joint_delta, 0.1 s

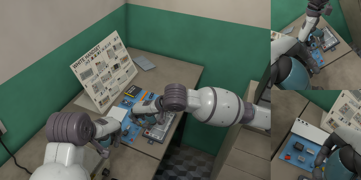R joints 28 55 -5 120 37 -73 33, 635 -417 32, 4 -1 -100, 100 -8 4, 0, tips 24 44 134, 27 71 136, 9 54 81. L joints 81 11 -52 97 70 -85 -20, 641 -189 154, 0 0 -100, -2 100 0, 30, tips 21 -33 153, 30 -83 155, 6 -83 154. Torso joints 465. Base. Camera 368 145 786, 35 -66 -66, -88 -47 0

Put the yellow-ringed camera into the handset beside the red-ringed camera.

R461515527517518501505501t501503498i501496498m500500500 Lt500500500i500500500m500500500 B500500500
